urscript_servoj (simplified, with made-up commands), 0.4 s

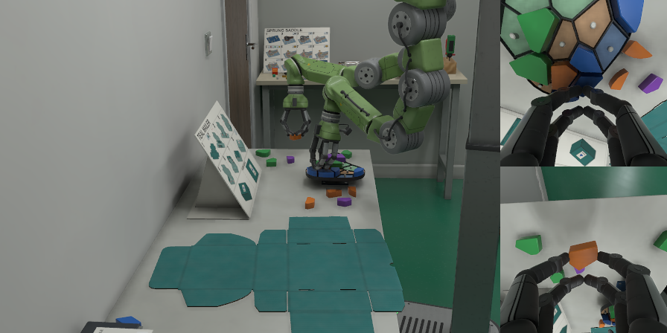R joints 13 16 40 41 146 128 -70, 570 -261 93, -5 22 -97, -97 -23 0, 37, tips 18 -27 146, 18 27 147, -18 8 141, -18 -8 141. L joints -37 -13 27 98 110 142 114, 387 36 83, 16 17 -97, -73 69 0, 0, tips 19 5 147, 18 -10 146, -18 -7 147, -18 7 148. Torso joints 760. Base. Camera -133 1894 769, 36 -87 -34, -93 -37 -3
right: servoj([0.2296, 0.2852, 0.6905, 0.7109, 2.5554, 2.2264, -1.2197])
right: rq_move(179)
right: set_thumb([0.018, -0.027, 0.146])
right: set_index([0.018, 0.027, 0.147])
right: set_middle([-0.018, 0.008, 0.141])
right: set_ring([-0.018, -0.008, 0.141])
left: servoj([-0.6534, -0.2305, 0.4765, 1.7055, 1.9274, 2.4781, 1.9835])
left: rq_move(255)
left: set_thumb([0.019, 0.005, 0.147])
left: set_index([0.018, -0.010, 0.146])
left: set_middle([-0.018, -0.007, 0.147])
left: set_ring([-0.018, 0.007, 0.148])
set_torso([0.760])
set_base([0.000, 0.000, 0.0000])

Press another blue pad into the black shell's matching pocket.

right: servoj([0.2365, 0.2582, 0.6525, 0.8083, 2.6047, 2.1786, -0.8786])
right: rq_move(210)
right: set_thumb([0.018, -0.012, 0.142])
right: set_index([0.018, 0.005, 0.140])
right: set_middle([-0.018, 0.007, 0.141])
right: set_ring([-0.018, -0.007, 0.141])
left: servoj([-0.6441, -0.2097, 0.3965, 1.7120, 2.0137, 2.3703, 2.0770])
left: set_thumb([0.018, 0.000, 0.145])
left: set_index([0.018, -0.002, 0.144])
left: set_middle([-0.018, 0.002, 0.144])
left: set_ring([-0.018, -0.003, 0.144])
set_base([0.000, 0.000, 0.0002])
